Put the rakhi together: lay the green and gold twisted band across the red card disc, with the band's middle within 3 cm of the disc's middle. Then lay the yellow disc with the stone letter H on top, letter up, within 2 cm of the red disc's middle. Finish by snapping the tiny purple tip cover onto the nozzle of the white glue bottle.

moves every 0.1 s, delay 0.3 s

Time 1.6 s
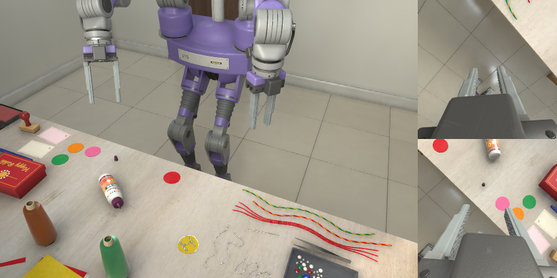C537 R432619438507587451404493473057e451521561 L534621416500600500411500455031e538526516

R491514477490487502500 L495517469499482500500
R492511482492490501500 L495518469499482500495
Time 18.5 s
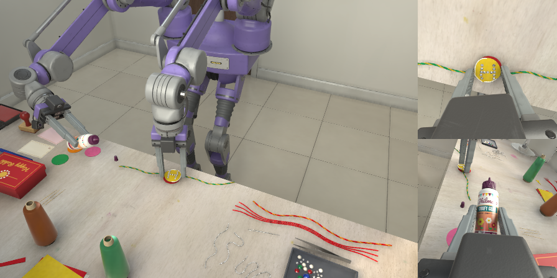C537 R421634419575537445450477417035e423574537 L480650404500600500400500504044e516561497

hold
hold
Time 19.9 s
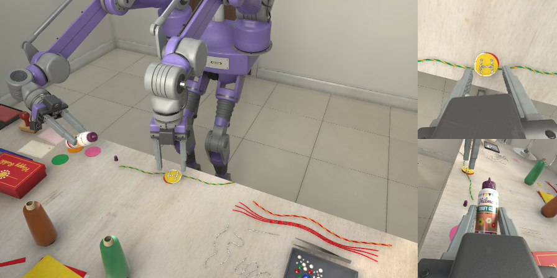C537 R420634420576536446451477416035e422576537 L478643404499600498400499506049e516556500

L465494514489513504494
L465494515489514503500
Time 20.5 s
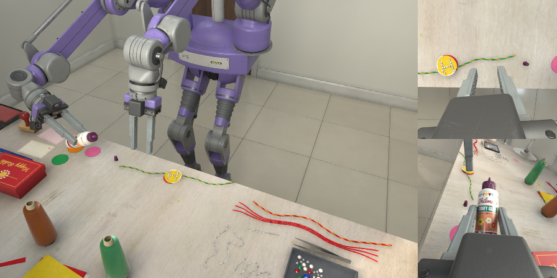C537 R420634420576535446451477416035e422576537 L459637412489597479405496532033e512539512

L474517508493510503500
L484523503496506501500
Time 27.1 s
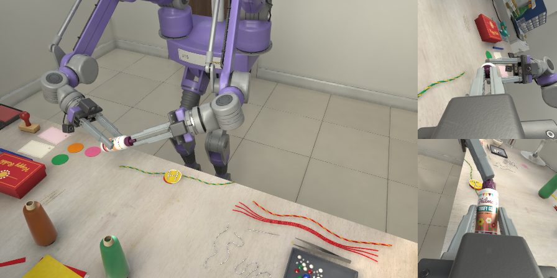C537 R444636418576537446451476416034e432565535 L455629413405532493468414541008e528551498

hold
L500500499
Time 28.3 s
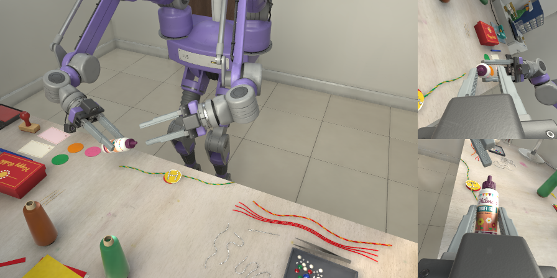C537 R445636415573539443448478418034e434564534 L464620409405532494468414540035e533547499

R500502475508514508500
R500502475509515508500
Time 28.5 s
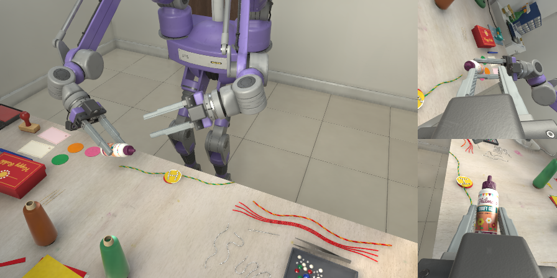C537 R445636410565547440441480422034e436562534 L467613408406532494468414541035e534544501

R500502475509515508500 L500500500
R500502475508514507500
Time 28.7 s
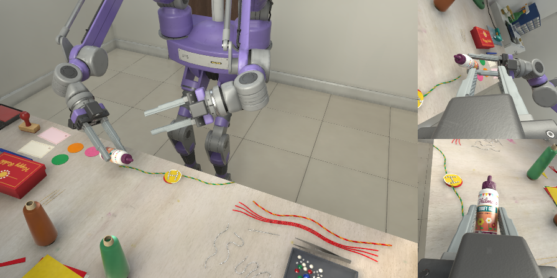C537 R445637404556554437434482427034e439561533 L467612408405532494468414540035e534544501

R500506476508514507500
R500511478507513507500
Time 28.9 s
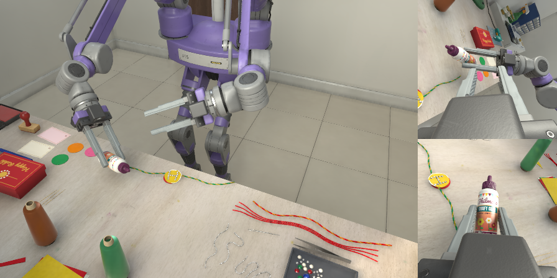C537 R445637399545561435428482433034e442561532 L467612408405532494468414540035e534544501

R500516485504509505500
R500520493502504503500
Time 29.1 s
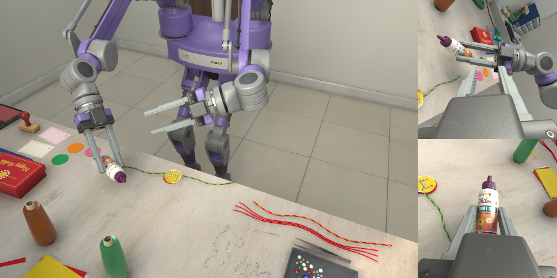C537 R445637393535568435422483440034e445564530 L467612408405532494468414540035e534544501

R500518498
R500513500
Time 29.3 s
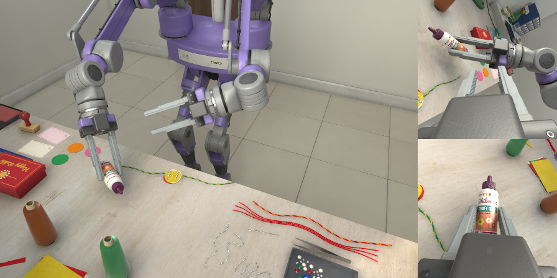C537 R445640388525573436417482447034e448571528 L467612408405532494468414540035e534544501

R500507500
hold
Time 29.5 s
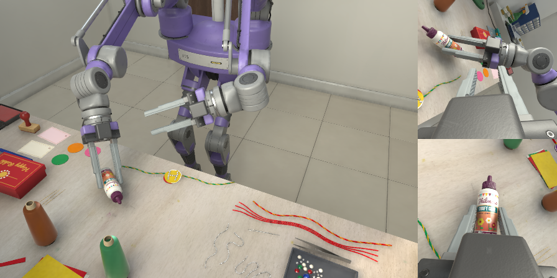C537 R445644387521574437416481449034e449576527 L467612408405532494468414540035e534544501

hold
R499500500500501500518
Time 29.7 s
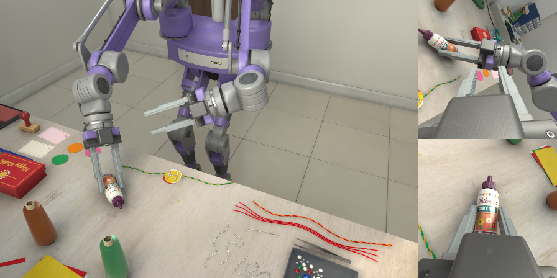C537 R445647386521575437416480449034e449578526 L467612408405532494468414540035e534544501

R498500501
R497495505500501500500
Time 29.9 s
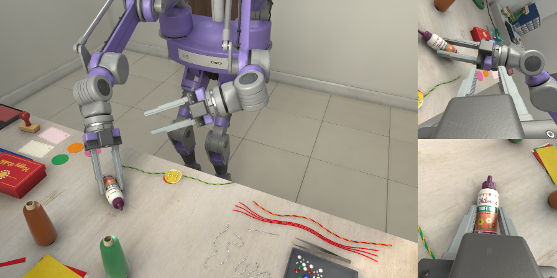C537 R445648386521575437416480449034e449579526 L467612408405532494468414540035e534544501

R496488510
R496479515
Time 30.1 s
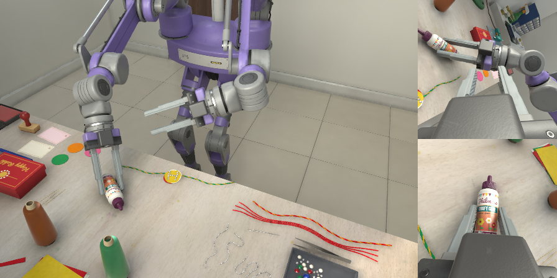C537 R445648386520575437416480450034e449579526 L467612408405532494468414540035e534544501

R496471518
R497464519
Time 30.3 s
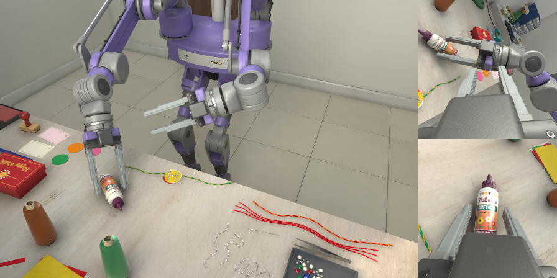C537 R444647387520575437415480450052e449576527 L467612408405532494468414540035e534544501

R499461518
R499466514
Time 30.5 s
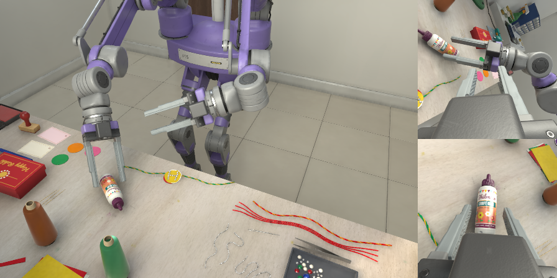C537 R443643390520575436415480451052e448568529 L467612408405532494468414540035e534544501

R499475510
R499487505
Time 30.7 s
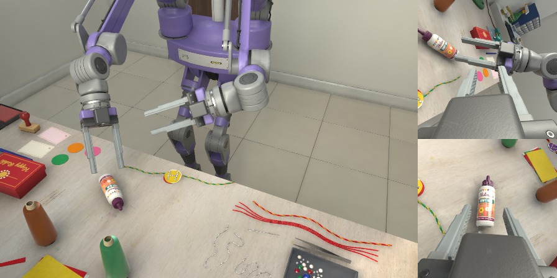C537 R443635395520575436415480451052e448558532 L467612408405532494468414540035e534544501

hold
R500500500
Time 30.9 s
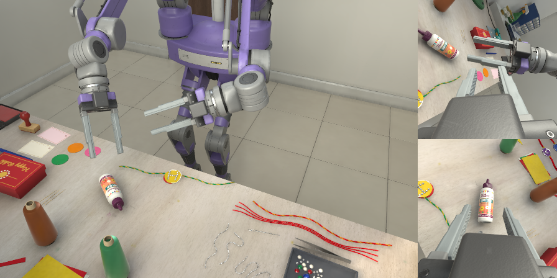C537 R443628397520575436415480451052e448550535 L467612408405532494468414541035e534544501

hold
hold
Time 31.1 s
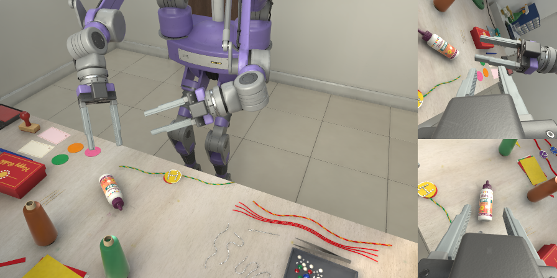C537 R442624399520575436415480450052e449548537 L467612408405532494468414541035e534544501

hold
hold
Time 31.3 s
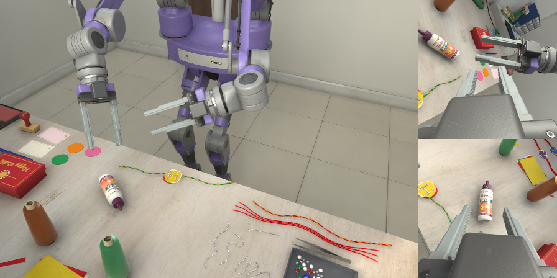C537 R442624399520575437415480450052e449548537 L467612408405532494468414540035e534544501

hold
hold
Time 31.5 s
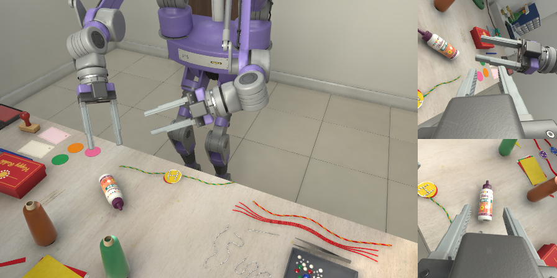C537 R442624400520575437415480450052e449548537 L467612408405532494468414540035e534544501

hold
hold
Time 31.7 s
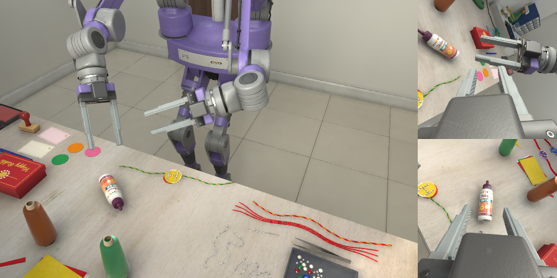C537 R442624400520575437415480450052e449548537 L467612408405532494468414540035e534544501

hold
hold
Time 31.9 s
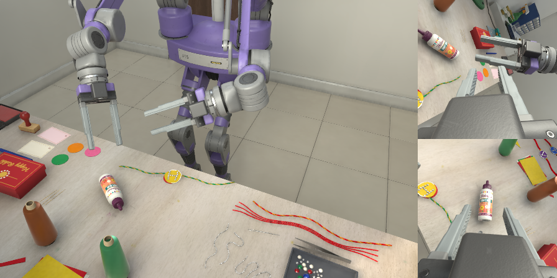C537 R442624400520575437415480450052e449548537 L467612408405532494468414540035e534544501

done
